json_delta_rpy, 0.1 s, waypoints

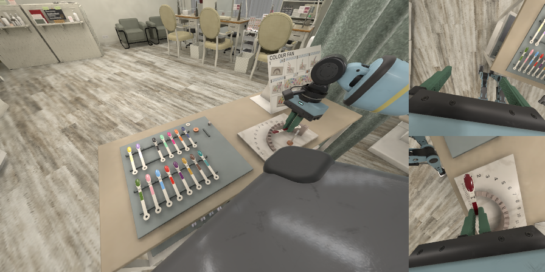R 303 -530 130, 1 11 -99, 96 -26 -2, 9. L 423 287 301, 0 0 -100, 0 -100 0, 110. Base. Head -37 47. Camera 198 -48 485, 54 -41 -73, -61 -79 0

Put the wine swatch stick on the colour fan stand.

{"right": {"position": {"x": -7.5, "y": -2.4, "z": -12.8}, "rotation": {"roll": 0.1, "pitch": 0.0, "yaw": -0.9}, "grip": 0.00}, "left": {"position": {"x": 0.3, "y": -0.8, "z": 0.4}}, "base": {"forward": -0.1, "left": -0.2, "turn_left": 0.0}, "head": {"pan": 0.7, "tilt": -0.2}}
